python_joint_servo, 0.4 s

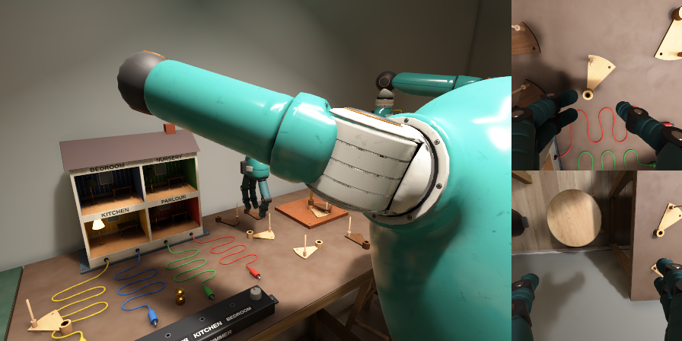R joints 92 95 -56 90 101 -97 -70, 498 -452 958, 0 0 -100, 0 100 0, 126, tips 0 -75 146, 12 74 147, -12 74 147. L joints 126 62 -98 113 -78 73 -113, 461 128 872, 0 1 -100, -99 11 1, 42, tips 0 30 145, 12 -29 147, -12 -29 147. Torso joints 393. Base. Camera -121 504 1183, 81 -52 -29, -55 -84 -2
right.servo_j([1.613, 1.662, -0.985, 1.574, 1.757, -1.694, -1.220])
right.gripper.move(0.126)
right.move_thumb(0.000, -0.075, 0.146)
right.move_index(0.012, 0.074, 0.147)
right.move_middle(-0.012, 0.074, 0.147)
left.servo_j([2.195, 1.090, -1.704, 1.966, -1.358, 1.272, -1.972])
left.gripper.move(0.042)
left.move_thumb(0.000, 0.030, 0.145)
left.move_index(0.012, -0.029, 0.147)
left.move_middle(-0.012, -0.029, 0.147)
torso.move(0.393)
base.move(0.000, 0.000, 0.000)

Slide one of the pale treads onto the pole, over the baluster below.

right.servo_j([1.613, 1.662, -0.985, 1.573, 1.756, -1.695, -1.219])
left.servo_j([2.163, 1.108, -1.713, 1.931, -1.382, 1.256, -2.016])
